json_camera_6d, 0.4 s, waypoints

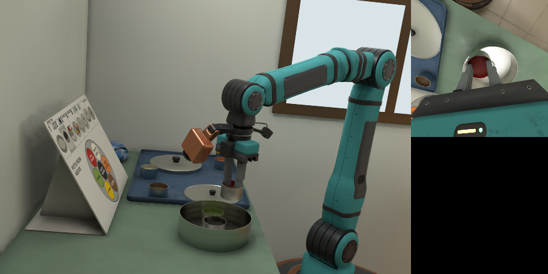R 70 119 1182, -10 97 24, 63 25 -73, 31. Camera 511, 10 -97 -24
{"arm": {"position": [0.070, 0.119, 1.182], "rotation": [0.767, -0.081, 0.636, 0.634, 0.249, -0.732], "gripper": 0.031}}

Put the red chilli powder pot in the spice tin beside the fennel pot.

{"arm": {"position": [0.079, 0.141, 1.159], "rotation": [0.752, -0.084, 0.654, 0.652, 0.238, -0.720], "gripper": 0.034}}
